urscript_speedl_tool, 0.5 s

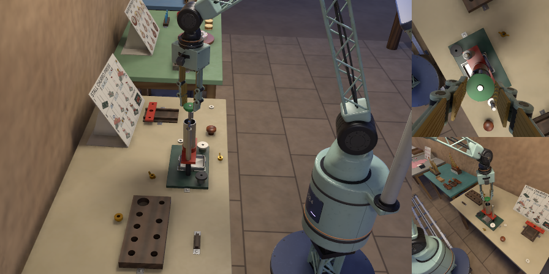R -29 862 1471, 0 100 0, -81 0 59, 51. Base. Camera 1185, 2 57 82, 100 -4 0

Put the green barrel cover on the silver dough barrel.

speedl(in_tool([0.000, 0.001, 0.095, -0.01, 0.00, 0.00]), a=5)
rq_move(195)
set_base([0.000, 0.000, 0.000])
